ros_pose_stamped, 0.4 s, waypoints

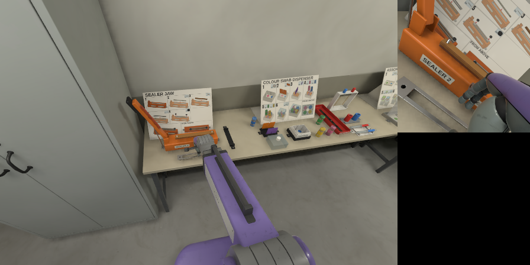R 635 57 58, 0 0 -100, 100 0 0, 44, tips 15 18 122, 23 77 123, 6 77 123, -8 31 78, -18 32 70. Base. Head -10 47. Camera 35 157 867, 67 -12 -73, -17 -98 0
pose: {position: {x: 0.6354, y: 0.0567, z: 0.0583}, orientation: {x: -0.706, y: -0.709, z: -0.001, w: 0.001}}
gripper: {position: 0.0439}
thumb: {thumb_x: 0.0154, thumb_y: 0.0181, thumb_z: 0.1217}
index: {index_x: 0.0234, index_y: 0.0771, index_z: 0.1230}
middle: {middle_x: 0.0060, middle_y: 0.0768, middle_z: 0.1230}
ring: {ring_x: -0.0084, ring_y: 0.0314, ring_z: 0.0783}
little: {little_x: -0.0183, little_y: 0.0324, little_z: 0.0703}
base: {forward: 0.0000, left: 0.0000, turn_left: 0.000}
head: {pan: -0.175, tilt: 0.822}

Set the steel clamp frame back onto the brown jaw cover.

pose: {position: {x: 0.6340, y: 0.0555, z: 0.0238}, orientation: {x: -0.706, y: -0.709, z: -0.001, w: 0.001}}
gripper: {position: 0.0437}
thumb: {thumb_x: 0.0155, thumb_y: 0.0181, thumb_z: 0.1217}
index: {index_x: 0.0234, index_y: 0.0773, index_z: 0.1230}
middle: {middle_x: 0.0060, middle_y: 0.0769, middle_z: 0.1230}
ring: {ring_x: -0.0084, ring_y: 0.0314, ring_z: 0.0777}
little: {little_x: -0.0181, little_y: 0.0324, little_z: 0.0709}
